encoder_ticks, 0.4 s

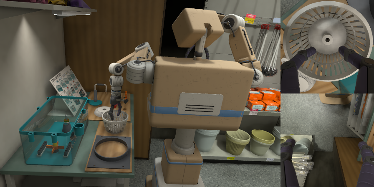R joints 155 -12 -144 65 -69 84 59, 390 -120 474, 0 0 -100, 0 100 0, 126, tips 0 -74 146, 0 74 147. L joints 104 -14 121 135 61 -10 126, 236 388 99, 0 0 -100, -87 49 0, 46, tips 0 31 146, 0 -31 147. Torso joints 522. Base. Camera -902 317 711, 93 -6 -37, -4 -100 7
3814,1911,411,2785,1269,2998,2720,126,0,-74,146,0,74,147,3229,1884,3430,3587,2742,1933,3479,46,0,31,146,0,-31,147,522,0,0,2048

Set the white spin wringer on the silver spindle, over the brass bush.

3816,1909,407,2784,1270,3002,2719,126,0,-74,146,0,74,147,3113,1904,3504,3491,2698,1828,3560,46,0,31,146,0,-31,147,521,0,0,2048
